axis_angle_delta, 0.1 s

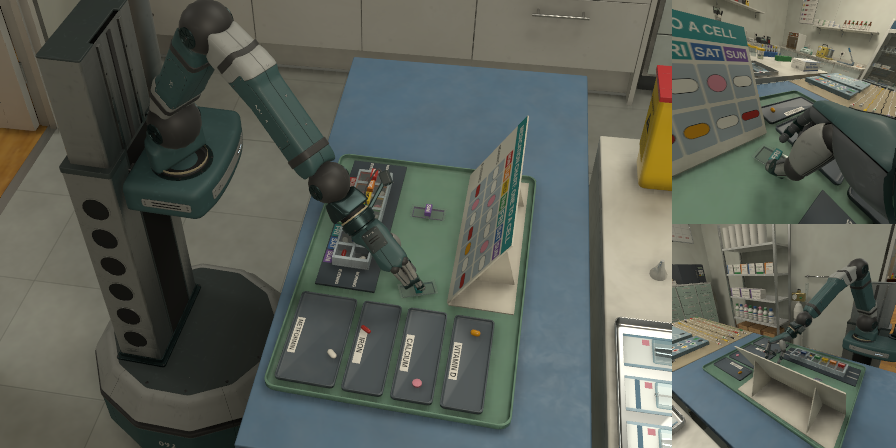R 627 -278 41, 51 17 -85, 49 -87 12, 19, tips 15 23 125, 15 71 125, 6 43 74. Base. Camera 780 -1377 1275, -19 69 -70, 97 23 -3

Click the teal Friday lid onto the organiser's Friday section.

position: -0.1 0.2 0.1; rotation: -0.68 0.39 0.62 12.6; gripper: 2.0; thumb: 0.0 0.0 0.0; index: 0.0 0.0 0.0; middle: 0.0 0.0 0.0
base: 0.0 0.0 0.0
